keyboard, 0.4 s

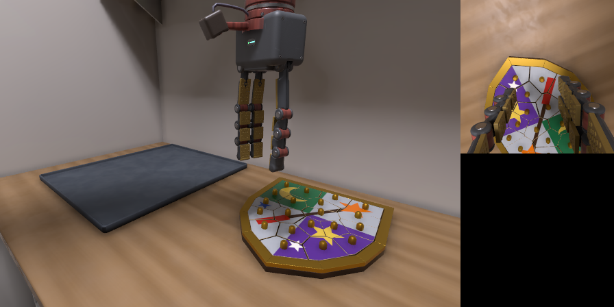R 51 102 346, 1 100 0, -50 0 87, 54. Base. Camera 265, 0 29 96, 100 -1 0

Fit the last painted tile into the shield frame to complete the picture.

> a2 r3 z58
